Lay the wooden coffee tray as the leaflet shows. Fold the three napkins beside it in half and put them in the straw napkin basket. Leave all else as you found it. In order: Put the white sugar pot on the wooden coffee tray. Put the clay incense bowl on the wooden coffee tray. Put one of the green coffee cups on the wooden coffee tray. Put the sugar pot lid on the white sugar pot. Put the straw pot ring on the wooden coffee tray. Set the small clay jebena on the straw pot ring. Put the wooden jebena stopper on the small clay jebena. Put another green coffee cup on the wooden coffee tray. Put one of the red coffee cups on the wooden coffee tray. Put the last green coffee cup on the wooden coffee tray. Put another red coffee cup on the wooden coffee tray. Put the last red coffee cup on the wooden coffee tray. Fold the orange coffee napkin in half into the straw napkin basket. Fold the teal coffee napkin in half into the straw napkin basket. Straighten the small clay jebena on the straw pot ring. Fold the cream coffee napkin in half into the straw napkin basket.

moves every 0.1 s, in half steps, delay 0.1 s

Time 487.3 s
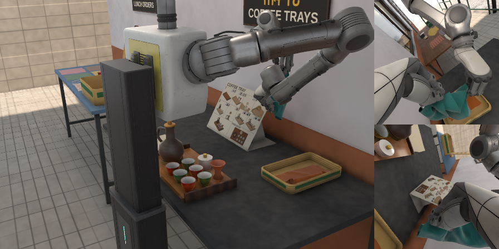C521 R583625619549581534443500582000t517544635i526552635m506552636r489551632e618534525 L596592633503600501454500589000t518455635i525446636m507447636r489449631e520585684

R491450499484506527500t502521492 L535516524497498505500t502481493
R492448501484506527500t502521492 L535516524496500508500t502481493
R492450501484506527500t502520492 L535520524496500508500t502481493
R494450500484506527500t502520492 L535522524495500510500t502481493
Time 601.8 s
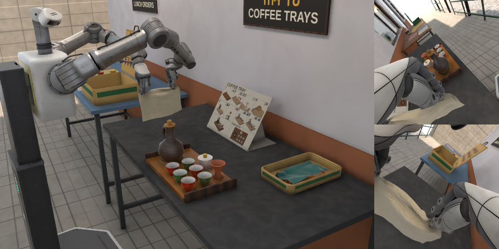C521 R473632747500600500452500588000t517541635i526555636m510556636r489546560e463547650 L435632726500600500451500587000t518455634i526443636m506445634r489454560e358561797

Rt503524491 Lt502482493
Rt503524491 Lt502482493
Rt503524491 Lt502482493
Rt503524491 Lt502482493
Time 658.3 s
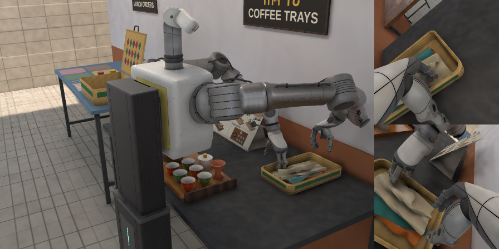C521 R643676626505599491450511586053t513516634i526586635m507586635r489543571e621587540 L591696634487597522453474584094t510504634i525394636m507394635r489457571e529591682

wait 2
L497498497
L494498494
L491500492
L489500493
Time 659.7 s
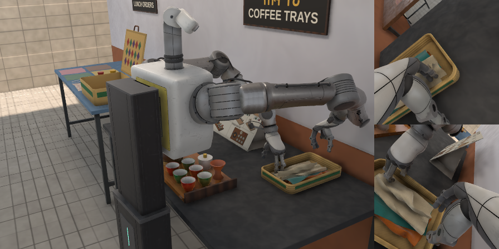C521 R643676626505599491450511586053t513516634i526586635m507586635r489543571e621587540 L588697631487597522453474584094t510504634i525394636m507394635r489457571e530590682

hold
L495498497499498498500
L492498496
L491498497
L491498497
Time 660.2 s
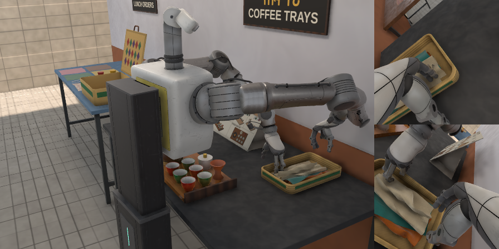C521 R643676626505599491450511586053t513516634i526586635m507586635r489543571e621587540 L588697631488597522452475584094t510504634i525394636m507394635r489457571e529590682

L490498495
L490498495
L492496496
L493496498
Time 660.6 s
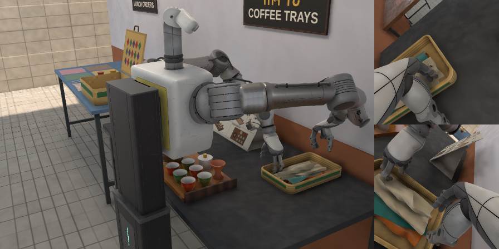C521 R643676626505599491450511586053t513516634i526586635m507586635r489543571e621587540 L586697630488597522452475584094t510504634i525394636m507394635r489457571e529589683

L495498497
hold
hold
hold
L497492499
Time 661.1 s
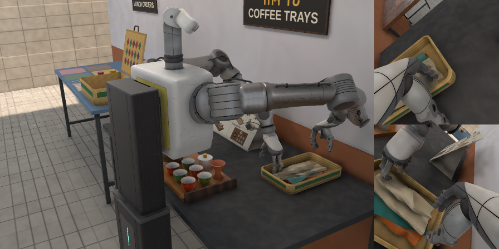C521 R643676626505599491450511586053t513516634i526586635m507586635r489543571e621587540 L585697630488597522452475584094t510504634i525394636m507394635r489457571e529588683

L497484499
L497476499
L497470499
L502466499501500502500
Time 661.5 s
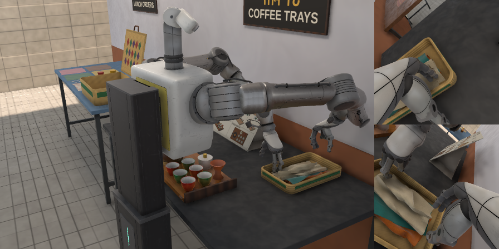C521 R643676626505599491450511586053t513516634i526586635m507586635r489543571e621587540 L585694630488597522452475584094t510504634i525394636m507394635r489457571e529586683

L508466499
L518472498
L527482497
R497498499 L533490497
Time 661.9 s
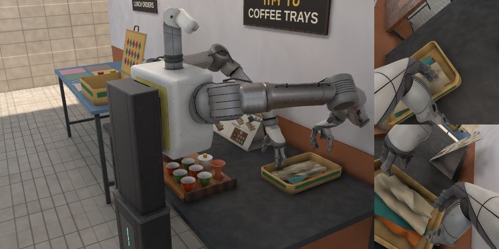C521 R643676626505599491450511586053t513516634i526586635m507586635r489543571e621587540 L588688630487597522452474584094t510504634i525394636m507394635r489457571e529582683

L535494499
L535496499
L535496497
L535496497
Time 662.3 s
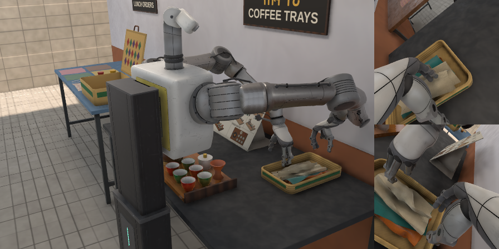C521 R643676626505599491450511586053t513516634i526586635m507586635r489543571e621587540 L596687629487597522452474584094t510504634i525394636m507394635r489457571e532585680

L535498499
L535502497
L533504497
L528506497
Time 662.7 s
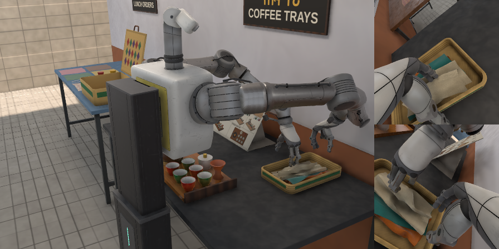C521 R643676626505599491450511586053t513516634i526586635m507586635r489543571e621587540 L604687629486597522452474584094t510504634i525394636m507394635r489457571e536588676

L523506499
L516506497
L510502499
L504500499
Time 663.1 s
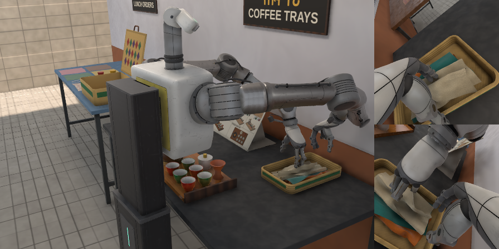C521 R643676625505599491450511586053t513516634i526586635m507586635r489543571e621587540 L609689628487597522452474584094t510504634i525394636m507394635r489457571e538592672

hold
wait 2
L492500496502502499500
L486502490504502501500
L482502485505500503500
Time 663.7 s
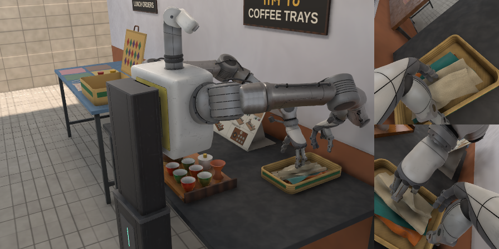C521 R643676625505599491450511586053t513516634i526586635m507586635r489543571e621587540 L610689628487597523452474584094t510504634i525394636m507394635r489457571e539592671

L480502484505500503500
L479506482504500501500
L482510485504500501500
L486516490
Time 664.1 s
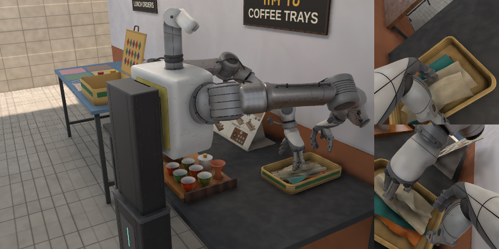C521 R643676625505599491450511586053t513516634i526586635m507586635r489543571e621587540 L606690625486595526453470583094t510504634i525394636m507394635r489457571e540589670

L492520494
L492520496
L496512499
L496506499
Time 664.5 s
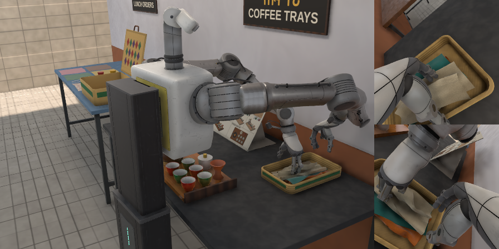C521 R643676625505599491450511586053t513516634i526586635m507586635r489543571e621587540 L604694623485595527453469583094t510504634i525394636m507394635r489457571e541591668

hold
hold
hold
L497498499
L499498496
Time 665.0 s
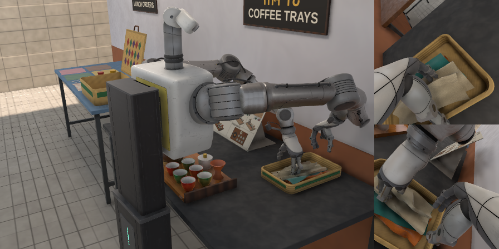C521 R643676625505599491450511586053t513516634i526586635m507586635r489543571e621587540 L604695623485595527453469583094t510504634i525394636m507394635r489457571e541592668

L499496492
L499496490
L497498491
L497498491
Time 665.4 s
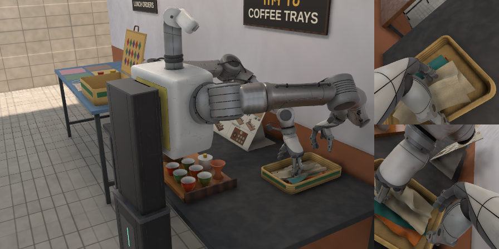C521 R643676625505599491450511586053t513516634i526586635m507586635r489543571e621587540 L605695622485595527453469583094t510504634i525394636m507394635r489457571e542592667

L499498492
L499498492
L499498490499500503500
L499496490
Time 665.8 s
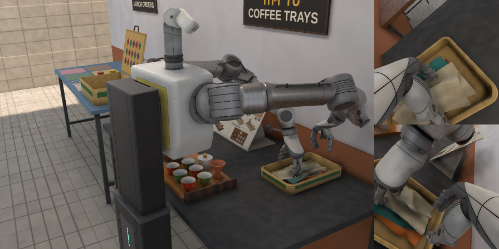C521 R643676625505599491450511586053t513516634i526586635m507586635r489543571e621587540 L605695620485595527453469583094t510504634i525394636m507394635r489457571e542592666

L497498492500500500500
L497498497
hold
hold
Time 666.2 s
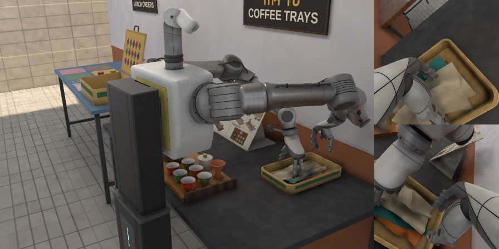C521 R643676625505599491450511586053t513516634i526586635m507586635r489543571e621587540 L605695618485595527453469583094t510504634i525394636m507394635r489457571e543592665

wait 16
L497488499
L496478499
L494470500
L488468502
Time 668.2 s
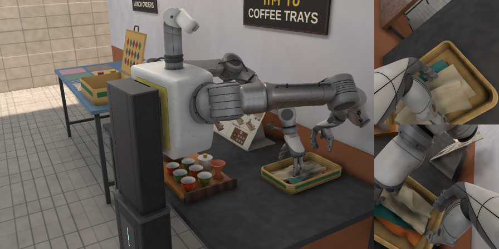C521 R643676625505599491450511586053t513516634i526586635m507586635r489543571e621587540 L605692618485595527453469583094t510504634i525394636m507394635r489457571e543590666

L479474505
L469484508
L463494510
L463498508
